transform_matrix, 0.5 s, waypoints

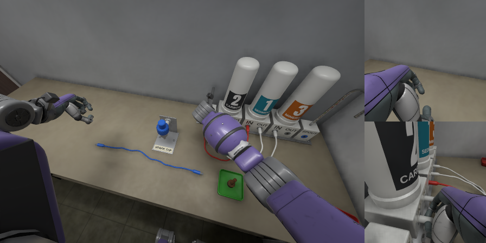R 582 -69 31, 51 8 -86, -8 -99 -14, 0, tips 14 38 104, 18 60 108, 7 45 63, -10 43 56. L 373 415 206, 29 -35 -89, -78 -63 0, 16, tips 17 -25 107, 17 -68 108, 6 -43 74, -10 -40 66. Base. Head 14 52. Camera 129 18 589, 60 15 -79, 24 -97 0
right matrix: 0.857 -0.085 0.509 0.582 -0.143 -0.987 0.077 -0.069 0.495 -0.138 -0.858 0.031; gripper: 0.000; thumb: 0.014 0.038 0.104; index: 0.018 0.060 0.108; middle: 0.007 0.045 0.063; ring: -0.010 0.043 0.056
left matrix: 0.558 -0.778 0.289 0.373 -0.693 -0.629 -0.352 0.415 0.455 -0.004 -0.890 0.206; gripper: 0.016; thumb: 0.017 -0.025 0.107; index: 0.017 -0.068 0.108; middle: 0.006 -0.043 0.074; ring: -0.010 -0.040 0.066
base: 0.000 0.000 0.000
head: 0.243 0.909

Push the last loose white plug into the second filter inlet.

right matrix: 0.855 -0.080 0.513 0.580 -0.140 -0.987 0.080 -0.067 0.500 -0.140 -0.855 0.032; index: 0.018 0.060 0.109
left matrix: 0.400 -0.893 0.208 0.350 -0.796 -0.451 -0.403 0.347 0.454 -0.005 -0.891 0.139
head: 0.241 0.906
